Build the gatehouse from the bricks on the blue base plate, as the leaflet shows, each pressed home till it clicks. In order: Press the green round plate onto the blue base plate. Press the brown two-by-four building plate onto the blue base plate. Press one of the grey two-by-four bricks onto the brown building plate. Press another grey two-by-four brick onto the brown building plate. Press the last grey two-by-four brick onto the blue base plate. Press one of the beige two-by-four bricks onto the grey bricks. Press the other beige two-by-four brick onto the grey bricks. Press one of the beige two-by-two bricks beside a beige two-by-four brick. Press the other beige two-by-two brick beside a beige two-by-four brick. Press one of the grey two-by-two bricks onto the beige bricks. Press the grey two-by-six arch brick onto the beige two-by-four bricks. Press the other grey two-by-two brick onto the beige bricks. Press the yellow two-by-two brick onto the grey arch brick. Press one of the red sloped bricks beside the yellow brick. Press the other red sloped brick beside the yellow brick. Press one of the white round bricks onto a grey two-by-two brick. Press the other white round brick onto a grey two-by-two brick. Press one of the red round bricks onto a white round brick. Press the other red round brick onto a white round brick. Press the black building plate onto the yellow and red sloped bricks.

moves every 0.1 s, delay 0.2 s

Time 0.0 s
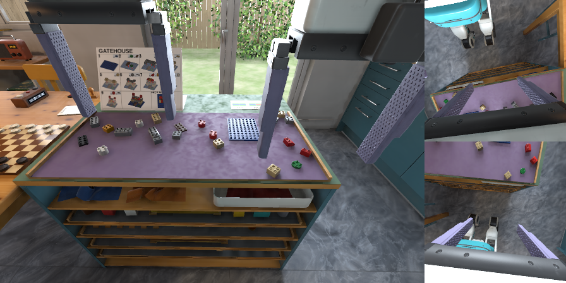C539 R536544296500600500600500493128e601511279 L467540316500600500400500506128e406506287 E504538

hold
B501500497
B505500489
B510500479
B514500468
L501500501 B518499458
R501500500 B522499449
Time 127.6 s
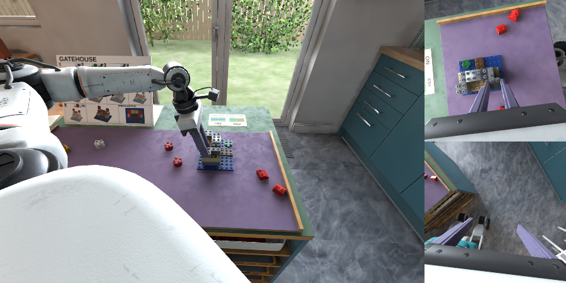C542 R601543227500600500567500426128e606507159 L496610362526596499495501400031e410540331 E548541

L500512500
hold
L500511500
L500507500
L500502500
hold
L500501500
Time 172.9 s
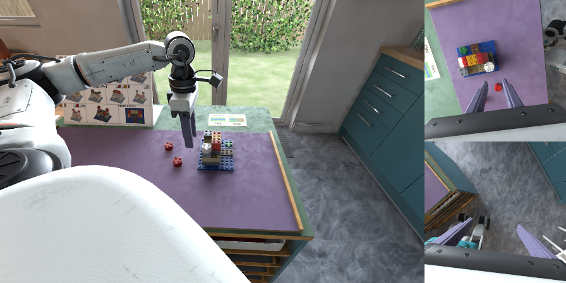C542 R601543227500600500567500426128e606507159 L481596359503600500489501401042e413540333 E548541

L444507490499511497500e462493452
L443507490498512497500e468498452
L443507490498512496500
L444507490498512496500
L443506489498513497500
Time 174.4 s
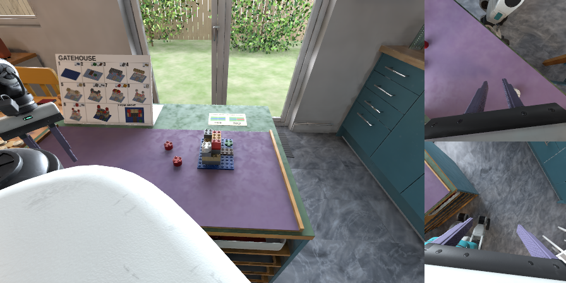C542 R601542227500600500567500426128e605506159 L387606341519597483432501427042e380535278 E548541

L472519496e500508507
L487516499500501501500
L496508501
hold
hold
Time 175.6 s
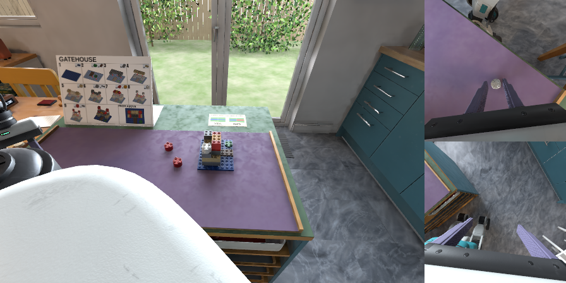C542 R601543227500600500567500426128e605507159 L370616338518597481428500430042e381540280 E548541

L499510500
L500506500
hold
hold
hold
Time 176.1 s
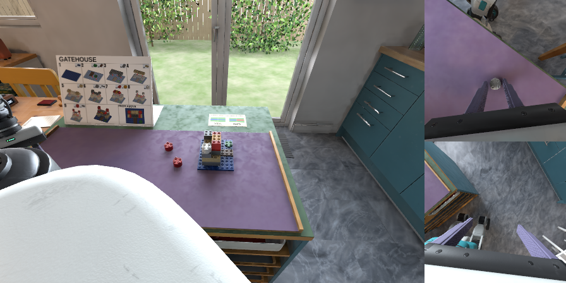C542 R601543227500600500567500426128e605507159 L370622339518597481428500430042e381542281 E548541

L500500500500500500460
L500500500500500500460
L500500500500500500460
hold
L500500500500500500490
L500500500500500500490
L500500500500500500490
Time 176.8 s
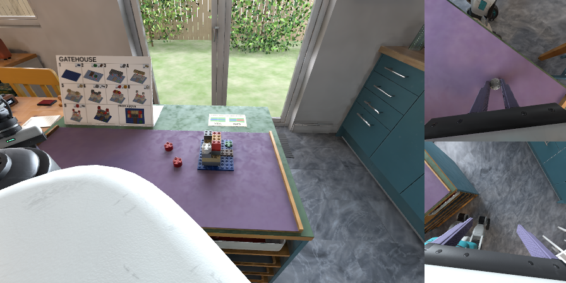C542 R601543227500600500567500426128e605507159 L369622338518597481428500430030e381542281 E548541

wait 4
L502487501500499500500
L507474503500498500500
L525471509500496500500
L543475515500494500500e500495503
L552482518500493500500
L555488519500491499500
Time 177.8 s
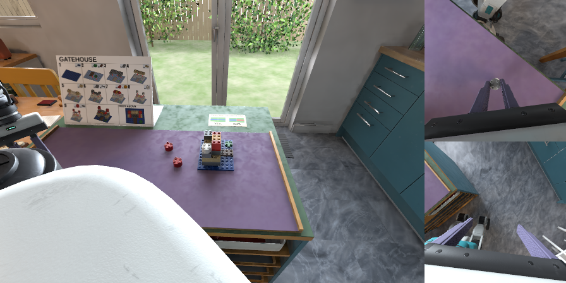C542 R601543227500600500567500426128e606507159 L377612341518597483432500427030e381538280 E548541

L556491520500490499500
L556491521500490499500e504500519
L556491520500489499500e505502522
L556492520500488499500e506503523
L556491520500488499500e508501526
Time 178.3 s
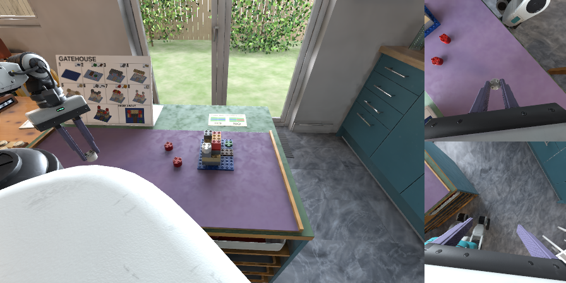C542 R601543227500600500567500426128e605507159 L405605351520597486444500417030e382536287 E548541

L556491520500488499500e510500528
L556492521501488499500e512502530
L555492520501488499500
L555491520500488499500
L555492520500488500500
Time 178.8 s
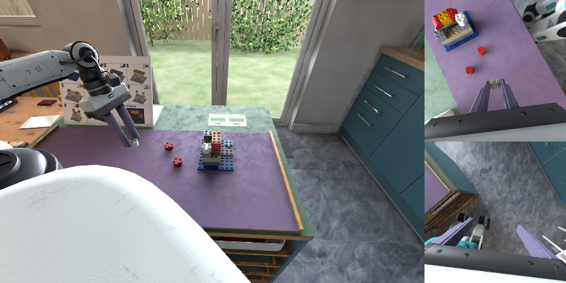C542 R601543227500600500567500426128e605507159 L436601363523597490464499407030e387537302 E548541

L556492521501489500500
L556491520501490499500
L555491520500491499500
L554492520500491500500
L554495520501493500500
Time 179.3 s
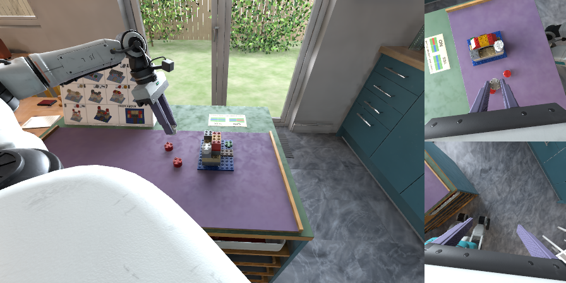C542 R601543227500600500567500426128e605507159 L467596374525597496484500401030e399538321 E548541

L551498519501495499500
L539504514501497499500
L525509509
L511510504
L502508501
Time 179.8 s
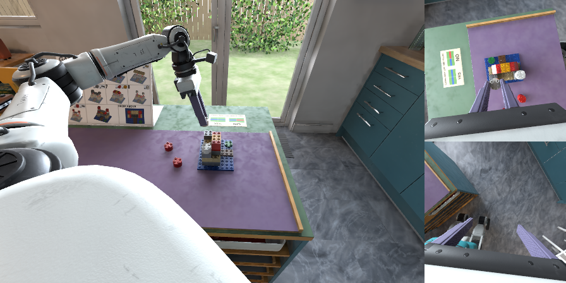C542 R601543227500600500567500426128e605507159 L495595384526597498496500400030e420540337 E548541

L499506500
L499504500
hold
hold
hold
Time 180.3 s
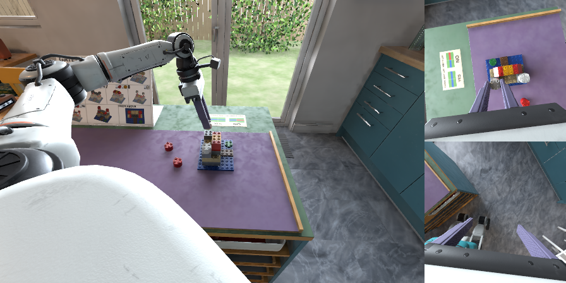C542 R601543227500600500567500426128e605507159 L497599385526597499496500400030e421541338 E548541

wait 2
L501502501
L501505502
L501509502
L500511501
L500510500
L501508500
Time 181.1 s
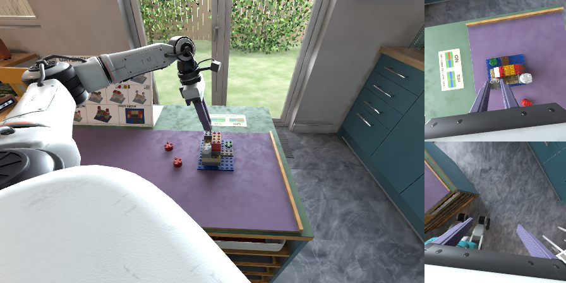C542 R601543227500600500567500426128e605507159 L497601386526597499496500400030e422542339 E548541

L501508500
L500508500
L500507500
L500509500
L500511500
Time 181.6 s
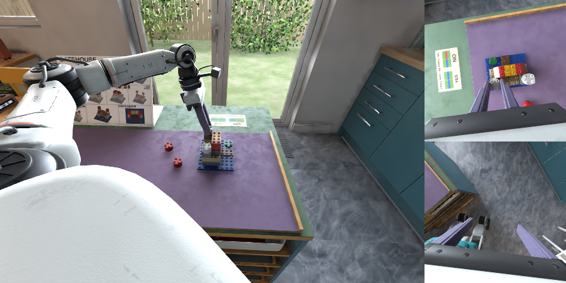C542 R601543227500600500567500426128e606507159 L498605386526596499496500400030e422543339 E548541

L500511500
hold
hold
L500506500
L500502500
L500501500
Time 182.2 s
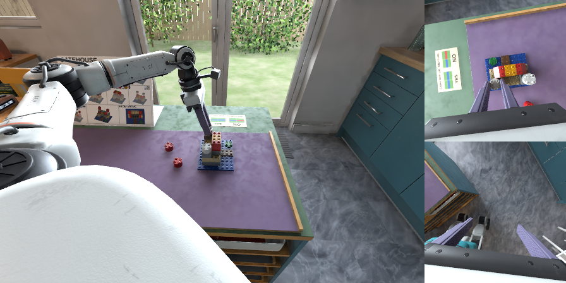C542 R601543227500600500567500426128e606507159 L498606386527596499496500400030e422543339 E548541

hold
hold
L500501500500500501514
L500501500500500501512
hold
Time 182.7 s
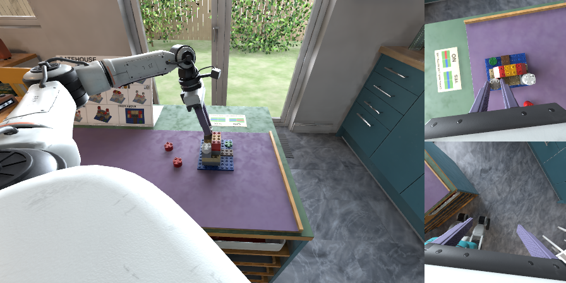C542 R601543227500600500567500426128e606507159 L498606386526597499496500400030e422543339 E548541

hold
hold
hold
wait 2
L499492499
L498478498500501500500
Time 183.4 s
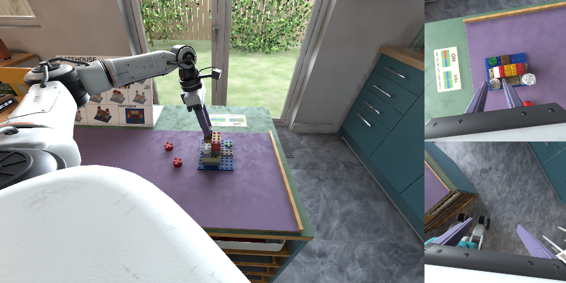C542 R601543227500600500567500426128e605507159 L497606386525597499496500400042e422543339 E548541

L487474488500502503500
L469481471500504508500
L457495460501507511500
L453509457501508513500
L457524461501507513500
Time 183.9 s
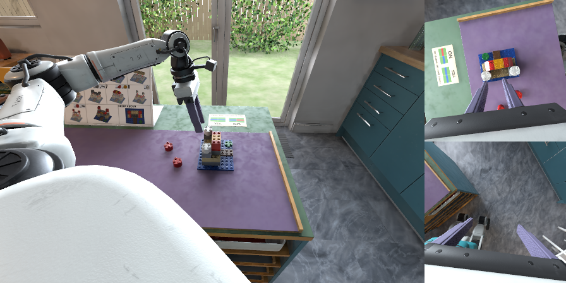C542 R601543227500600500567500426128e605507159 L488597377518598499491501400042e417540336 E548541

L466539469500506510500e481500485
L478542479500504507500e489502491
L490533490e496501498
L497520497e500500501
Le500500501
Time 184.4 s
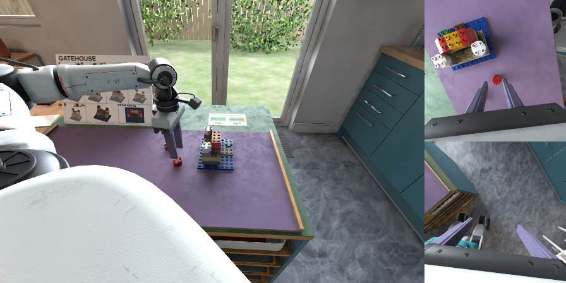C542 R601542227500600500567500426128e605506159 L471612360500600501480501402042e404538326 E548541

hold
L500500500
hold
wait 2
L500506500
L500512500500501500500
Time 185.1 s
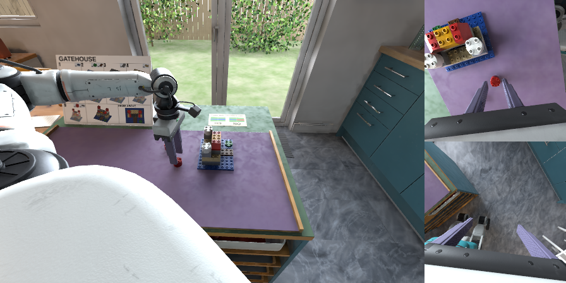C542 R601543227500600500567500426128e605507159 L470616360500600500481500402042e404539326 E548541

L500513500
L500510500
hold
L500501500
hold
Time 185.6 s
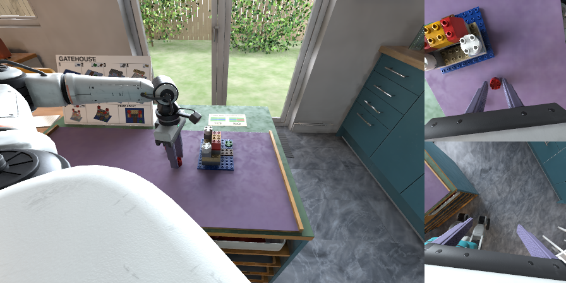C542 R601543227500600500567500426128e605507159 L470621360500600500480500402042e405539327 E548541

hold
L500500500500500500460
L500500500500500500460
L500500500500500500460
L500500500500500500460
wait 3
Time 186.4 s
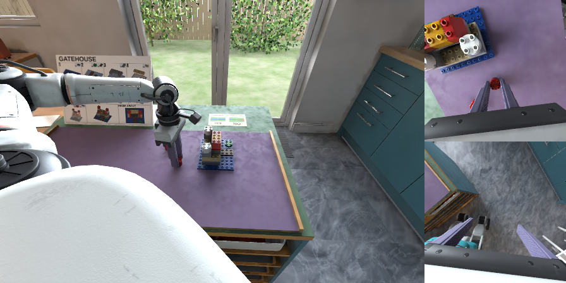C542 R601543227500600500567500426128e605507159 L470621360500600500480500402030e405539327 E548541

hold
L500486500500499500500
L502469501
L508456507500497500500
L516450515499494500500
L527456526499493501500
Re500500500 L537467534500492501500e544502531
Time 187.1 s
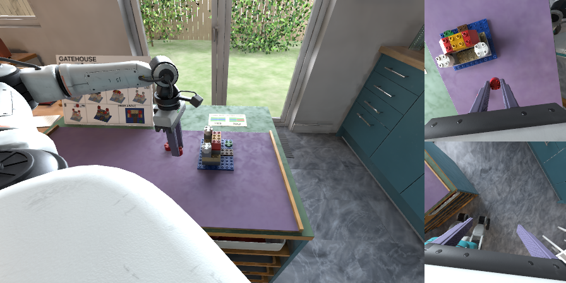C542 R601543227500600500567500426128e606507159 L472609362500600501482501402030e405538327 E548541

L543479539500493501500
L542488540501495500500
L533500531
L522508520502499500500
L511511510
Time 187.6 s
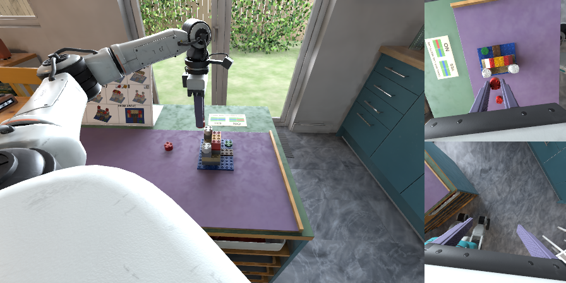C542 R601543227500600500567500426128e605506159 L493593381500600498495498400030e428539342 E548541

L503509504
L500506501
L499504500
hold
L500501500
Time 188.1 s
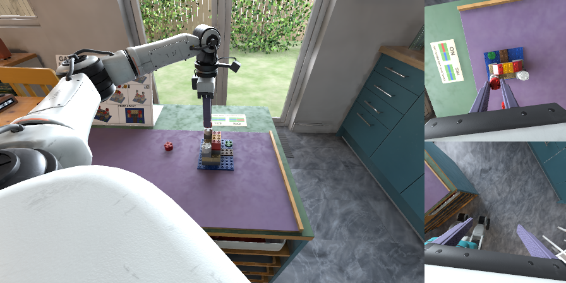C542 R601543227500600500567500426128e605507159 L497597385500600500496500400030e435540344 E548541

hold
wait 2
L501501501
L502503502500500499500
L502504501
L501505501
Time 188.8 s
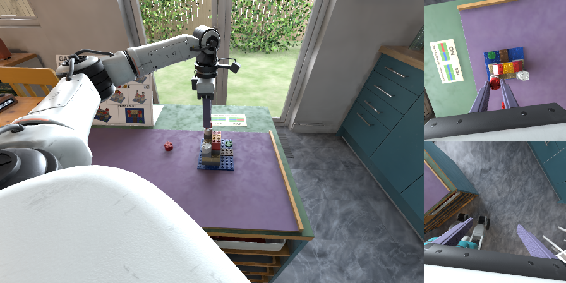C542 R601543227500600500567500426128e605507159 L497598385500600500496500400030e435541344 E548541

L500506500
L500507500
L499507500
L499510500
L500511500
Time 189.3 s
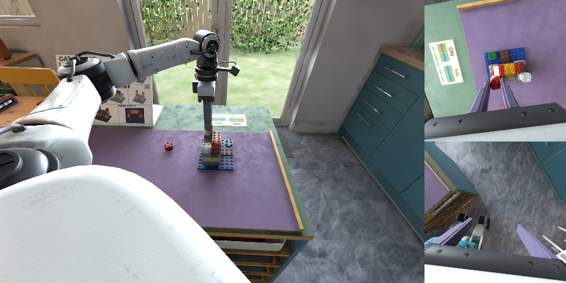C542 R601543227500600500567500426128e605507159 L498600386501600500496500400030e435541344 E548541

L499511500
L499512500
L499511500
L499507500
L499502500
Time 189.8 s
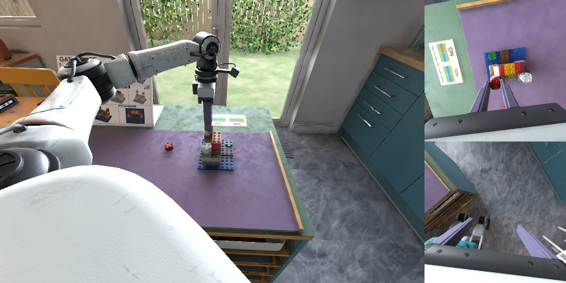C542 R601543227500600500567500426128e606507159 L498601386501600501496501400030e435542344 E548541

hold
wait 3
L499501500500500501514
L499501500500500501512
hold
hold
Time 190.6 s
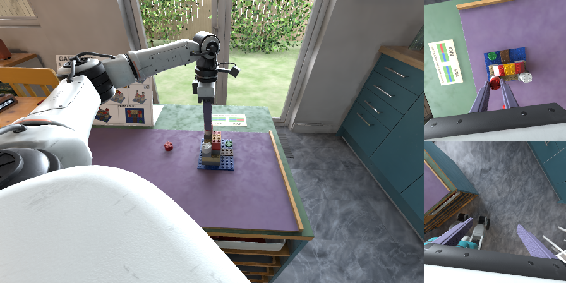C542 R601543227500600500567500426128e605506159 L497601386501600500496500400030e435542344 E548541

hold
hold
hold
hold
L501494500
L500483500
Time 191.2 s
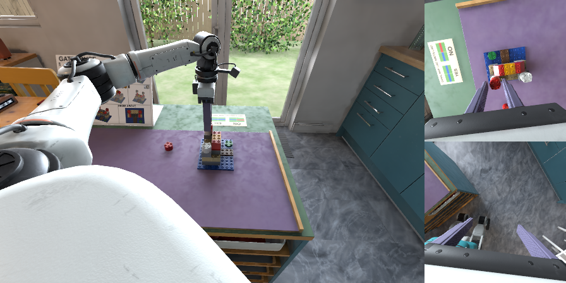C542 R601543227500600500567500426128e605507159 L497601386500600500496500400042e435542344 E548541

L488479498500503500500
L468485496500507500500
L453496495499511500500
L447508494499514500500
L448518493500514500500
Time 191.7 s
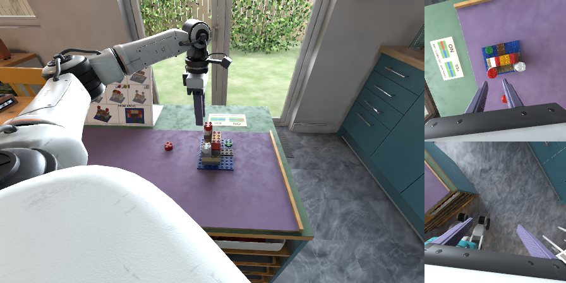C542 R601543227500600500567500426128e605507159 L491594385500600501491501400042e430540342 E548541

L451524494500514500500
L458531495499512500500
L469537496499508501500
L480535497500504501500
L491526499
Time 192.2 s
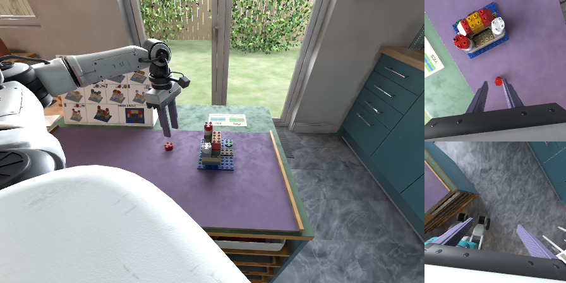C542 R601543227500600500567500426128e606507159 L462607381500600500464500407042e409539330 E548541

L497515500
L499506500
L500501500
hold
hold
